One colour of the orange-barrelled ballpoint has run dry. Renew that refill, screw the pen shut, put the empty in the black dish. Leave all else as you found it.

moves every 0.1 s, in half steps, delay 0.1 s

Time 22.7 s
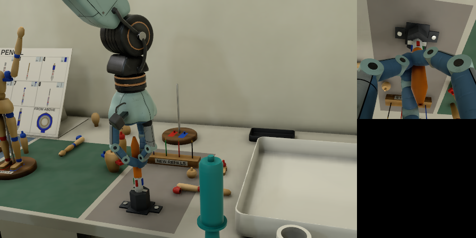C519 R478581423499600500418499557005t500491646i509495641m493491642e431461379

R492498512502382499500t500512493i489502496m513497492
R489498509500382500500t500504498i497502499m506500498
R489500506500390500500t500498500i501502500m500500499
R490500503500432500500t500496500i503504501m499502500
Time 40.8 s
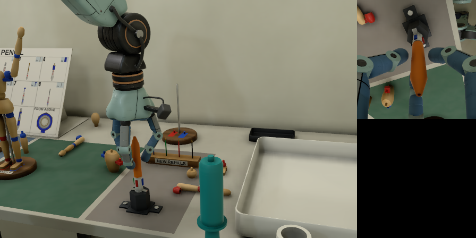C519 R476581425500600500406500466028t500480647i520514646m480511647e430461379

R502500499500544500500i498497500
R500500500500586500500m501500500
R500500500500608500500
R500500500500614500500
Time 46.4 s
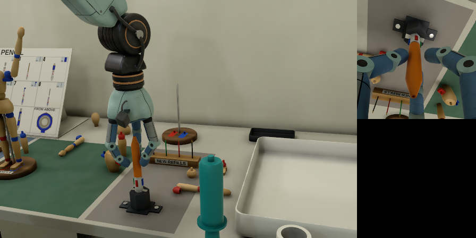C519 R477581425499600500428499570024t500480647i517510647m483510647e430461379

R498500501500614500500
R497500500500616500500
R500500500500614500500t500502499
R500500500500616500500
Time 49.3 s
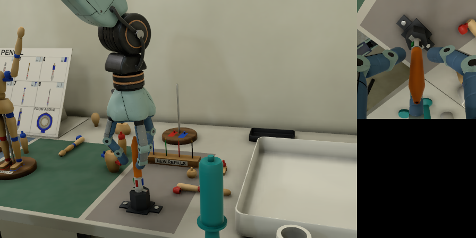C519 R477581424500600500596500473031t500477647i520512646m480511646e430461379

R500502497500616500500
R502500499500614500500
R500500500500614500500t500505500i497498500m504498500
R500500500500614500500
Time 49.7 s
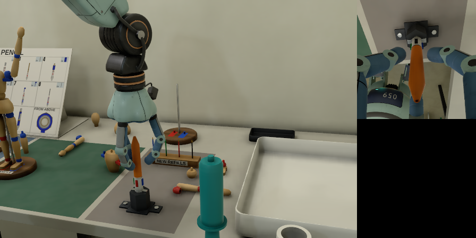C519 R477581424500600500551500414030t500477647i520512646m480511646e430461379

R500500500500612500500t500505500i497498500
R500500500500612500500t500505500i496498500m504498500
R500502500500606500500t500505500i496498500m504498500
R500502500500566500500t500505500i496498500m504498500
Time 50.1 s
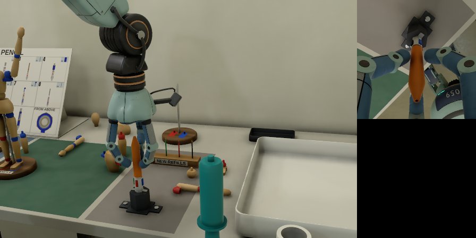C519 R477581424499600500470500405019t500483647i516510646m484509646e430461379

R500500500500526500500t500505500i496498500m504498500
Rt500499500i496498500m504498500
Rt500501499i500499500m500499500
R500500500500492500500t500509495i490494494m509494494
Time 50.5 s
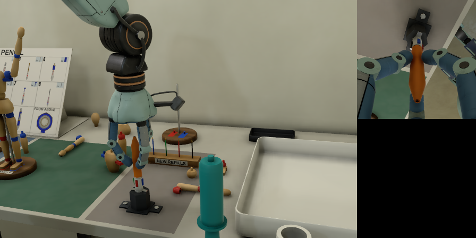C519 R477581424499600501451500413014t500485647i513508647m487508647e430461379

R500500500500452500500t500518491i481489488m519489488
R500500500502410499500t500523487i475486481m525486481
R500500500502390499500i476486483
R500498500499386498500t500520488i477485483m524486482
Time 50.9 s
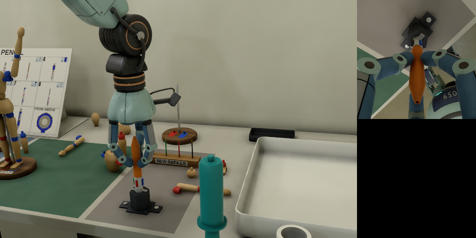C519 R477581424500600501495501400010t500488646i511508646m489506646e430461379

R500498500499388498500
R498498501500386500500
R500498500500386500500
R500498500502384499500
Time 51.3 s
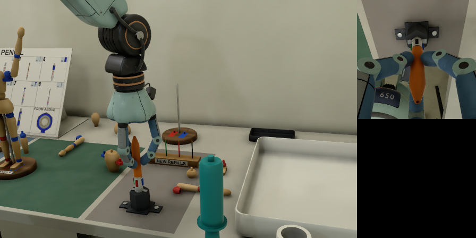C519 R477581424500600500579500438010t500488646i511508645m489506646e430461379

R500498500502386499500
R500498500500386500500
R498498501499386498500
R498498501499386498500
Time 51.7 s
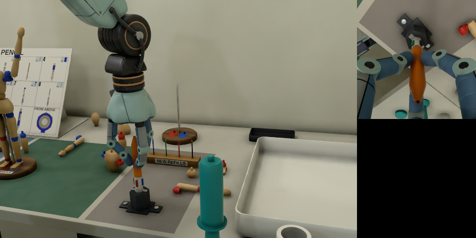C519 R477581423500600501600500508010t500488646i511508645m488506646e430461379

R500498500500388500500
R500498500500384500500
R498498501500386500500
R498498501499388498500i478484483m525487482
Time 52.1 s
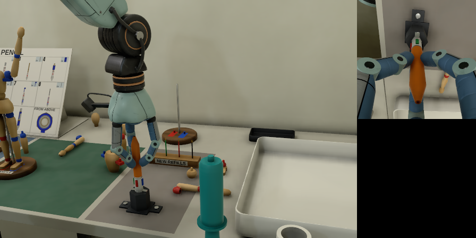C519 R477581423500600501559499581010t500488646i511508645m488506646e430460379

R498498501499388498500
R497498500500388500500
R499498498500386500500
R500500500500386500500
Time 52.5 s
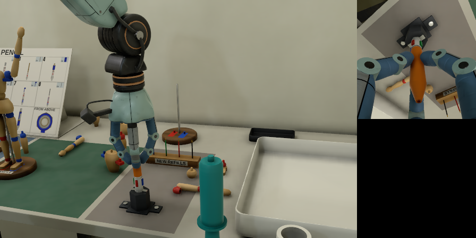C519 R477581423500600501479499598010t500488646i512507645m489507645e430460379

R500500500500386500500
R500500500499386498500
R500500500499386498500
R498500501500386500500
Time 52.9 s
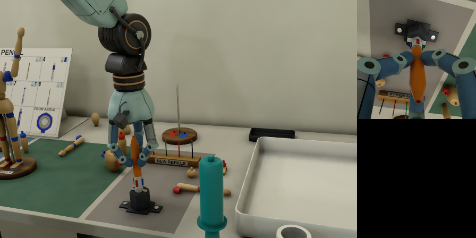C519 R477581423500600501412500548010t500488646i512507645m489507645e430460379

R500498500500388500500
R500496500500394500500
R500496500500434500500
R500498500500476500500
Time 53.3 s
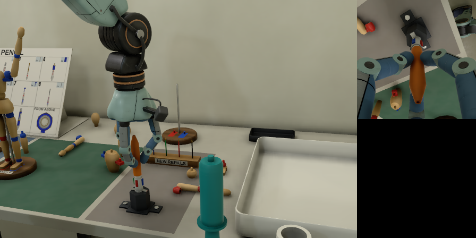C519 R477580423500600501404500472010t500488646i512507645m489507645e430460378

hold
hold
R499484498
R499466498
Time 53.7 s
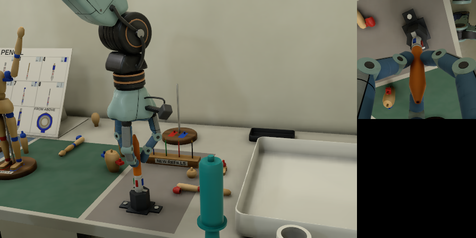C519 R477580423500600501405500467010t500488646i512507645m489507645e430460378

R499450498
R500442500
R500440500
R500442500
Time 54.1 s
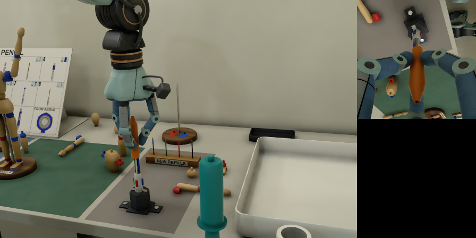C519 R477569423500600501405500468010t500488646i512507645m489507645e425458374

R500456500
R500474500
R500486500
R500496500
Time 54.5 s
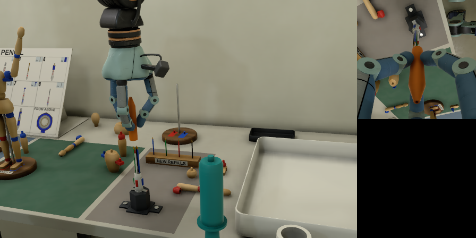C519 R477560423500600501405500468010t500488646i512507645m489507645e422457370

hold
hold
R499508496
R500516490
R500516490
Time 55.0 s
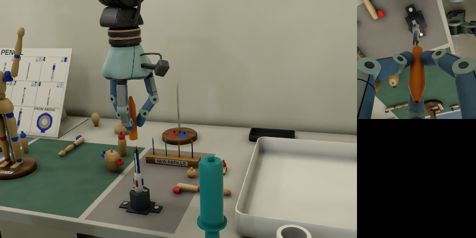C519 R477561423500600501405500468010t500488646i512507645m489507645e422457370

R501512494
R500508497
hold
hold
